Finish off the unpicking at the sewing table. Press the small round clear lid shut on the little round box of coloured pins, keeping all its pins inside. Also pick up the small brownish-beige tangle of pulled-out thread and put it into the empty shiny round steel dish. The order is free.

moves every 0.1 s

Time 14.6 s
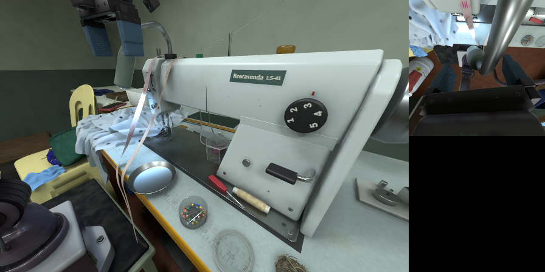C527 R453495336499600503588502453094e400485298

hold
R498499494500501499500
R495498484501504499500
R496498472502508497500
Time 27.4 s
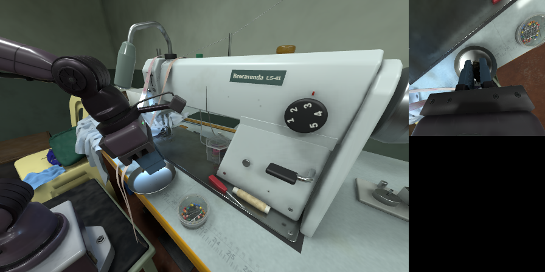C527 R472548312533593515541500409014e385486287

hold
R500500501500500500500
hold
R500500500
R500501500
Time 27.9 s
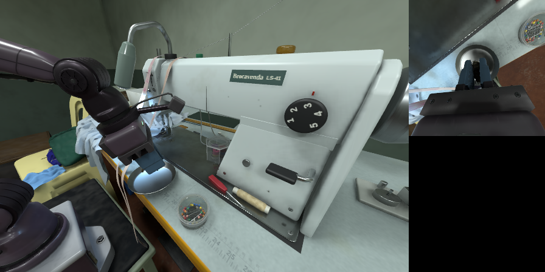C527 R472548312533593515541500409014e385486287

R500507500
R500512500
R499515500
R500513500
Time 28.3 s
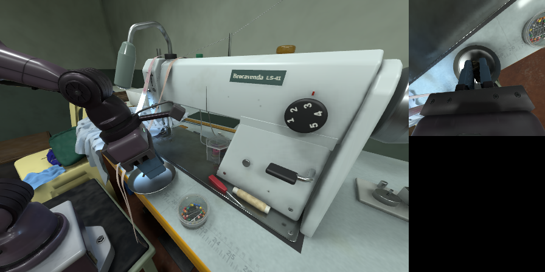C527 R472553312533593515541500409014e386486288

R500509500
R500504500500500500532
hold
hold
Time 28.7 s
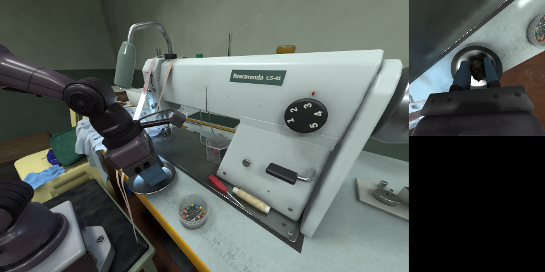C527 R472555312533593515541500409040e387486288

hold
hold
hold
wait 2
R499489499
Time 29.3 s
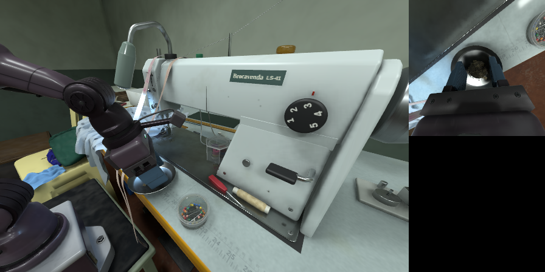C527 R472555312533593515541500409046e387486288

R497476498
R492463496
R488457495500500500534
R489463495
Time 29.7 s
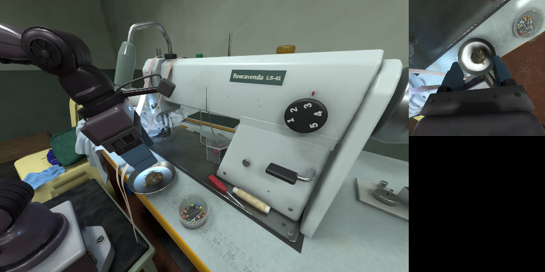C527 R468539311533593515541500409072e380487285

R491474496
R495487498
hold
hold
